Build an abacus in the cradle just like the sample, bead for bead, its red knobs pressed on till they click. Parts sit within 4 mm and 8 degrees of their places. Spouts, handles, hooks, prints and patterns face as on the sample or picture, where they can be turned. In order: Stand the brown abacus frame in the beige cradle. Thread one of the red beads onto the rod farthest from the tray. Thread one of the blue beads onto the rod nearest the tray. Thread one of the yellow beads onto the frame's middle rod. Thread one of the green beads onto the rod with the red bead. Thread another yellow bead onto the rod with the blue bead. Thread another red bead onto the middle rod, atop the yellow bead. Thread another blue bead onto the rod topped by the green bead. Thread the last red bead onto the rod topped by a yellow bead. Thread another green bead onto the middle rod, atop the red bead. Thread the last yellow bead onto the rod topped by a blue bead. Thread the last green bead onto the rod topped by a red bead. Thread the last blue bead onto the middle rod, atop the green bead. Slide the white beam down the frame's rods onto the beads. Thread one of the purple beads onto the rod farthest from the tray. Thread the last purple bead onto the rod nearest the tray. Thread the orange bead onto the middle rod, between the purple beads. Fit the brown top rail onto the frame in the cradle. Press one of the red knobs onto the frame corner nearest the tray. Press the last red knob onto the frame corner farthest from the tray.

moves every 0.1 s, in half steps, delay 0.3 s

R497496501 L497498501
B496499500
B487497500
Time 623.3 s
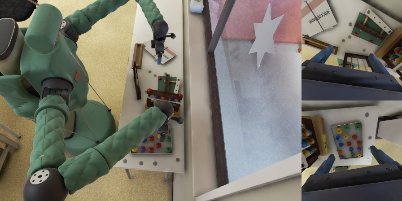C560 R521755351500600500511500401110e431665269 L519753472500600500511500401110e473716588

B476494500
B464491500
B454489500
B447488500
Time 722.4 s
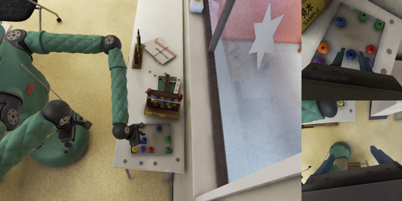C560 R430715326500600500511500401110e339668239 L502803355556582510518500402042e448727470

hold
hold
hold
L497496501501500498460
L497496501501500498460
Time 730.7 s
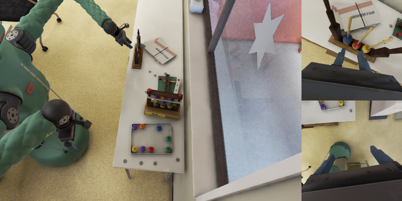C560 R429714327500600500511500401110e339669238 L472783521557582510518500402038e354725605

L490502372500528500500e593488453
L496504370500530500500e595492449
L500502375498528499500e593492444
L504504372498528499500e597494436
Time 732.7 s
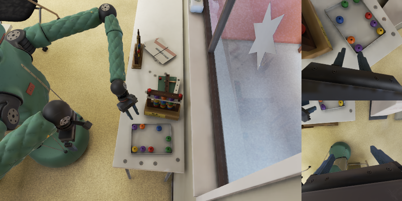C560 R430715326500600500511500401110e339669238 L487790382538582458426500433038e438720526

L560502403499518497500e524536389
L555502416498510499500e518536397
L547508432498504499500
L535516453
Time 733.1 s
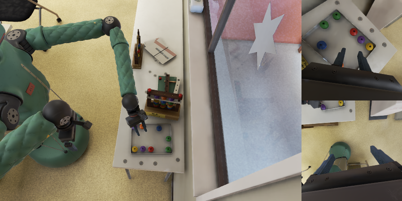C560 R430715326500600500511500401110e339668238 L499791357529582451414500449038e445725503

L526522470
L513522487
L504516497
L499506502
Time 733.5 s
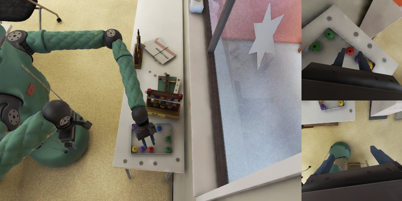C560 R430715326500600500511500401110e339669239 L510794340526582449411500454038e448731485

L498498504
hold
hold
hold
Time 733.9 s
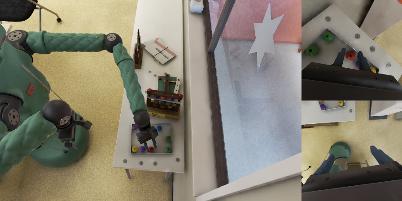C560 R430715326500600500511500401110e339669239 L512798338527582449412500453038e448734482

hold
L498496504
hold
hold
L496496503
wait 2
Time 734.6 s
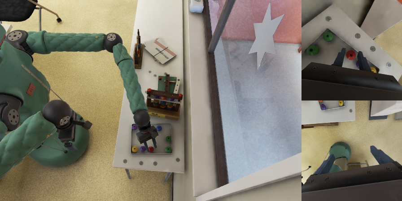C560 R430715326500600500511500401110e339669239 L512798338527582449412500453038e448734482

L497504501500500500504
L497512501
L497520501
L497520501
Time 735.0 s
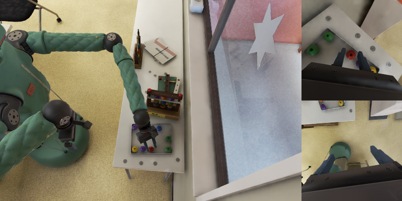C560 R430715326500600500511500401110e339669239 L512798338527582449412500453038e448734482

L497516501
L496510503
L496504503
hold
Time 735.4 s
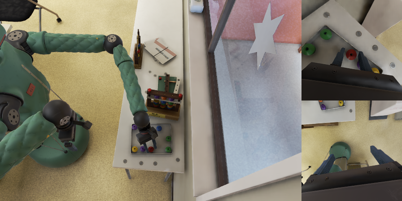C560 R430715326500600500511500401110e339669239 L511803338527582449412500453042e448737482

hold
L499496502500500500460
L499496502500500500460
L497496501500500500462
hold
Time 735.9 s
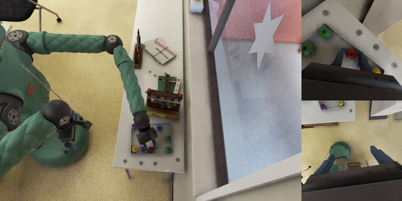C560 R430715326500600500511500401110e339669239 L511804338527582449412500453042e448738482

L497494501
L499484502
L496470503
Re511502501 L492452507e500478500
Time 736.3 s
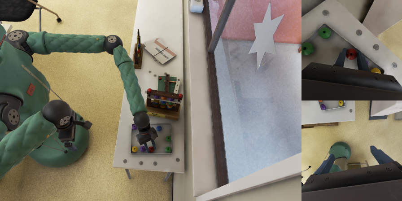C560 R430715326500600500511500401110e339669239 L511804338527582449412500453032e448738482

L483440516
L465442534
L447454556500498500500
L437456580500492500500e487466583
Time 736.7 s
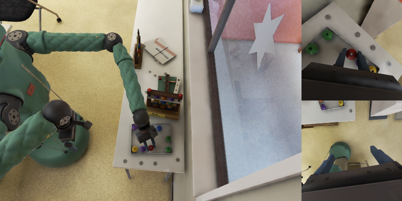C560 R430715326500600500511500401110e339669239 L511797339527582449412500453032e448734483

L436460600500488500500e481462596
L445462614500486500500e475466604
L456468619501482503500e470472599
L465466623501480503500e464472603
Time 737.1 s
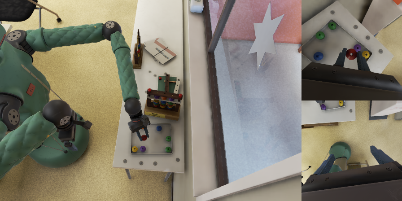C560 R430715326500600500511500401110e339669239 L499787353530582450414501449032e446725497

L472470623502482501500e461478597
L479468628500480500500e454482600
L481470631500480500500e448488604
L487468630500480500500e445486597
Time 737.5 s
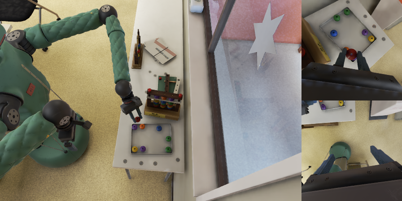C560 R429715326500600500511500401110e339669239 L490780379536582455421500438032e439717521

L492472628502480501500e443492592
L495472631502480501500e437492589
L496472630499480502500e432492587
L496470630500480500500e429496583
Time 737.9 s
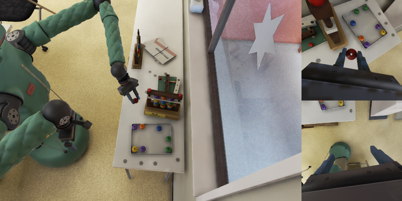C560 R429715326500600500511500401110e339669239 L487774407542582460431500427032e427712545

L496472628500480500500e430502577
L496472628500480500500e428504572
L496474625502480501500e426502568
L496472628502480501500e423504564
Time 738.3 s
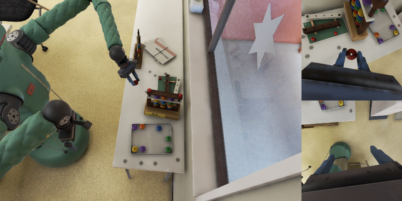C560 R429715326500600500511500401110e339670238 L486768436548582467443500418032e411710566

L496472628500480500500e419506563
L496472630500480500500e420510556
L495472627500482500500e424514549
L496474623500484500500e427514544
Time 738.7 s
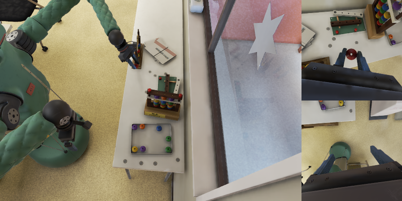C560 R430715326500600500511500401110e339670238 L486762464552582475456500410032e393710582

L496478614500488500500e432514538
L497486599e443516530
L497494586e450514524
L497508564e468516515
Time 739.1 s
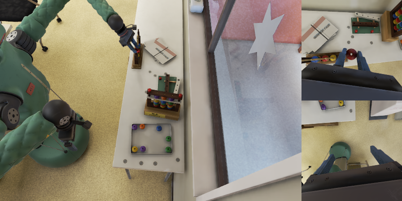C560 R429715326500600500511500401110e339670238 L485757491554582481468500405032e374713595

L497516541
L499518520
L497514505
L498506499
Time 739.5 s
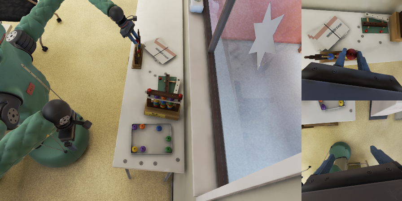C560 R429715327500600500511500401110e339670238 L485758508555582482470500405032e361716601

L498500499500498500500
hold
hold
hold
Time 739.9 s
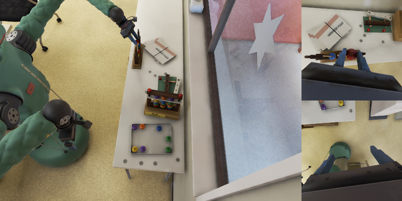C560 R430715327500600500511500401110e339670238 L485761510555582482470500405032e360718602

hold
L498498499
L497498496
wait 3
L497504501
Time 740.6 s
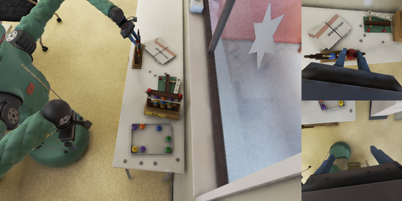C560 R430715327500600500511500401110e339670238 L485761509555582483470500404032e360718602

L497512501
L497518501
L497524501
L498542499
L498560499
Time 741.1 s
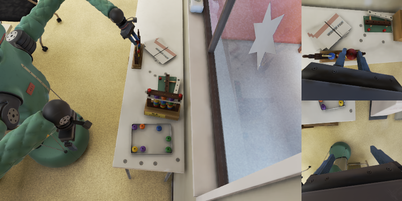C560 R429715326500600500511500401110e339670238 L485762509555582483470500404032e360718602

L498572499e513520497
L500574500e513518497
L497564501e513518496
L497550501
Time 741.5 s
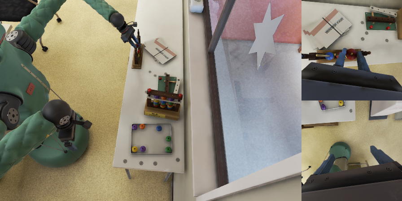C560 R429715326500600500511500401110e339670238 L485772509555582483471500404032e360722602

L497532501
L497518501
L498508499
hold
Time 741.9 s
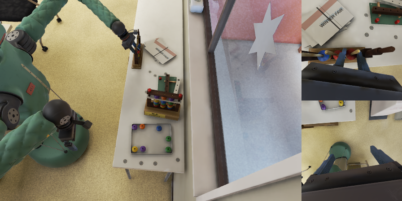C560 R430715327500600500511500401110e339670238 L485787509555582483470500404032e361726602

hold
hold
Le509490496
Le510476494
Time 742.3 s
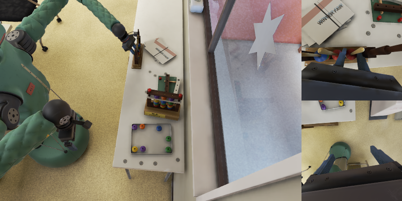C560 R430715327500600500511500401110e339670238 L485790509555582483470500404032e362727602

Le511466492
Le511464492
Le512460490
Le512460490
